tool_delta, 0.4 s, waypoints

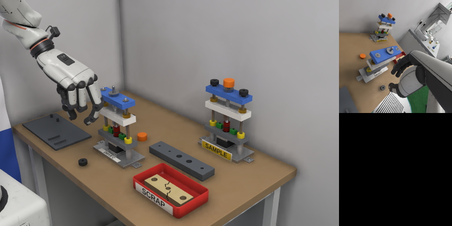R -251 495 1053, 0 100 0, 93 0 -36, 32, tips 21 40 176, 34 93 178, 9 94 178, -14 57 94, -30 55 85. Base. Camera 651, 0 42 91, 100 1 0

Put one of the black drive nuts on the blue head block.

R487493601500500549501t500500500i500500500r500500500l500500499 B500500500
